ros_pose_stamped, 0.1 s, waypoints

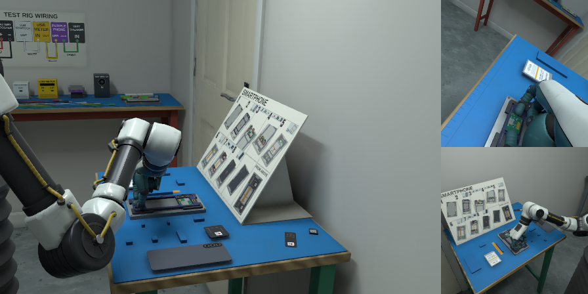R 432 -237 16, -10 12 -99, 76 64 1, 14, tips 17 26 107, 17 66 108, 6 45 63, -10 43 56, -22 41 51. Base. Camera -452 -801 480, 89 35 -28, 38 -93 4
pose: {position: {x: 0.4319, y: -0.2367, z: 0.0162}, orientation: {x: -0.420, y: -0.904, z: -0.035, w: 0.070}}
gripper: {position: 0.0143}
thumb: {thumb_x: 0.0171, thumb_y: 0.0261, thumb_z: 0.1070}
index: {index_x: 0.0173, index_y: 0.0656, index_z: 0.1083}
middle: {middle_x: 0.0060, middle_y: 0.0451, middle_z: 0.0627}
ring: {ring_x: -0.0104, ring_y: 0.0425, ring_z: 0.0560}
little: {little_x: -0.0218, little_y: 0.0414, little_z: 0.0510}
base: {forward: 0.0000, left: 0.0000, turn_left: 0.000}

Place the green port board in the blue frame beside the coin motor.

pose: {position: {x: 0.4322, y: -0.2371, z: 0.0153}, orientation: {x: -0.418, y: -0.905, z: -0.032, w: 0.069}}
gripper: {position: 0.0000}
thumb: {thumb_x: 0.0167, thumb_y: 0.0321, thumb_z: 0.1040}
index: {index_x: 0.0186, index_y: 0.0582, index_z: 0.1049}
middle: {middle_x: 0.0060, middle_y: 0.0444, middle_z: 0.0625}
ring: {ring_x: -0.0102, ring_y: 0.0424, ring_z: 0.0561}
little: {little_x: -0.0212, little_y: 0.0405, little_z: 0.0517}
base: {forward: 0.0001, left: 0.0002, turn_left: 0.001}
